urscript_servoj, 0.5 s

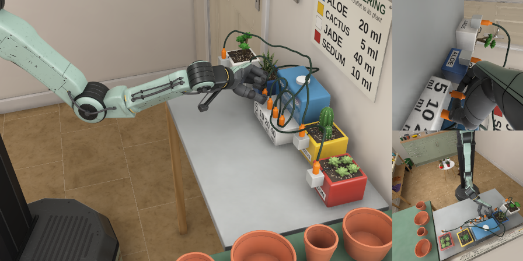R joints 2 35 79 42 -62 -115, 861 93 76, 86 -4 -51, 3 100 -3, 8, tips 22 37 129, 24 75 131, 8 53 89, -13 48 79. Torso joints 532. Camera 792 -1160 907, -10 79 -61, 99 9 -5
servoj([0.0344, 0.6022, 1.3745, 0.7355, -1.0881, -1.9990])
rq_move(238)
set_thumb([0.022, 0.037, 0.129])
set_index([0.024, 0.075, 0.131])
set_middle([0.008, 0.053, 0.089])
set_ring([-0.013, 0.048, 0.079])
set_torso([0.532])

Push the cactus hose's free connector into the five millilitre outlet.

servoj([0.0377, 0.6236, 1.3545, 0.7350, -1.1296, -2.0083])
rq_move(255)
set_thumb([0.024, 0.046, 0.125])
set_index([0.026, 0.063, 0.127])
set_middle([0.008, 0.053, 0.088])
set_ring([-0.013, 0.049, 0.078])
